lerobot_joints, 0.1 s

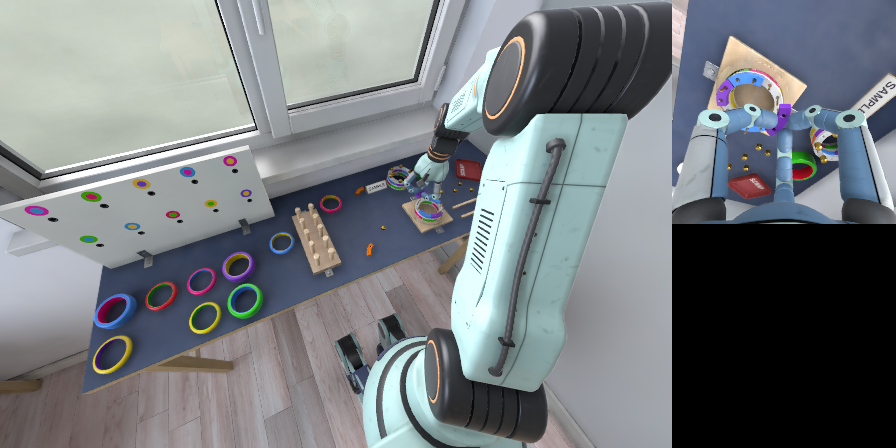R joints 33 24 100 9 48 -41, 396 -269 80, 0 1 -100, 100 4 0, 13, tips 0 -16 132, 12 7 132, -11 7 132. Torso joints 183. Base. Camera 43 182 640, 51 -22 -83, -39 -92 0
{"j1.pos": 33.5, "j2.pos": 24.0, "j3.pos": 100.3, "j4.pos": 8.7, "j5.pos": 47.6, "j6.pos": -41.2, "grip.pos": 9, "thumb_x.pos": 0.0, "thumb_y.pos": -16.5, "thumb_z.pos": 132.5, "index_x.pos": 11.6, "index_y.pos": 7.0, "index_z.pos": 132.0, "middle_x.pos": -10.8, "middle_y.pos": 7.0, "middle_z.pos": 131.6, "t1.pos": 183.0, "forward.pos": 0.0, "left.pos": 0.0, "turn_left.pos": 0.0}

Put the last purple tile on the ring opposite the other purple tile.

{"j1.pos": 35.1, "j2.pos": 26.6, "j3.pos": 97.9, "j4.pos": 9.0, "j5.pos": 47.3, "j6.pos": -42.8, "grip.pos": 0, "thumb_x.pos": 0.0, "thumb_y.pos": -10.1, "thumb_z.pos": 128.4, "index_x.pos": 9.6, "index_y.pos": 1.4, "index_z.pos": 129.0, "middle_x.pos": -9.8, "middle_y.pos": 1.4, "middle_z.pos": 129.5, "t1.pos": 183.0, "forward.pos": 0.0, "left.pos": -0.1, "turn_left.pos": 0.0}
